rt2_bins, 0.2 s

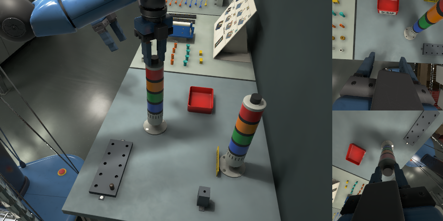R 634 53 1116, 0 0 -100, -77 -64 0, 37. L 478 229 1063, 47 -8 -88, -17 -98 0, 68. Base. Camera 715 -572 1503, -5 72 -69, 100 9 2

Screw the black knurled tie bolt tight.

0 128 127 128 128 128 206 156 128 128 128 128 128 128 72 128 128 128
